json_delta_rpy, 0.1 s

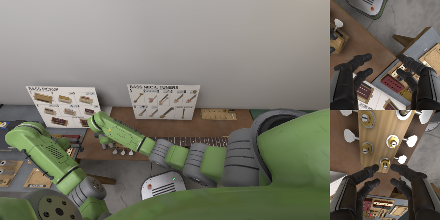R 411 240 80, 1 20 -98, -100 3 0, 23, tips 18 -20 147, 18 19 146, -18 19 146, -18 -19 146. L 385 411 134, 0 0 -100, -39 92 0, 55, tips 19 36 147, 18 -36 147, -18 -36 147, -18 35 147. Base. Head -16 57. Camera 100 -17 792, 52 -15 -84, -28 -96 0

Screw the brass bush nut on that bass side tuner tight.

{"right": {"position": {"x": -3.3, "y": -1.9, "z": 0.1}, "rotation": {"roll": -0.5, "pitch": 0.0, "yaw": 12.0}}}
